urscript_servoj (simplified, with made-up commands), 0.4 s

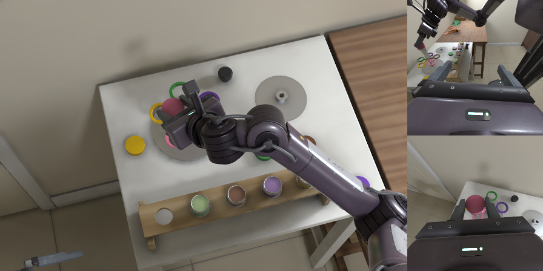R joints 27 35 -19 108 -54 -61 -98, 626 -205 229, 76 3 -64, 4 -100 0, 45. L joints 63 69 -67 107 -55 55 -151, 402 122 287, -27 -91 -32, -94 32 -12, 110. Torso joints 791. Base. Camera 150 45 1323, 33 -22 -92, -57 -82 0
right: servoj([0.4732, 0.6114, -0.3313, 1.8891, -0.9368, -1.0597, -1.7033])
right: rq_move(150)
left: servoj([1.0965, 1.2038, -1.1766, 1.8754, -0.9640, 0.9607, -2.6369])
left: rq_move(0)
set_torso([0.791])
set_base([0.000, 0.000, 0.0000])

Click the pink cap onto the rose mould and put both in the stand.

right: servoj([0.4063, 0.7443, -0.5821, 1.8274, -0.4697, -0.9249, -1.8909])
right: rq_move(197)
left: servoj([1.0968, 1.2035, -1.1771, 1.8743, -0.9644, 0.9611, -2.6379])
set_base([0.000, 0.000, 0.0001])
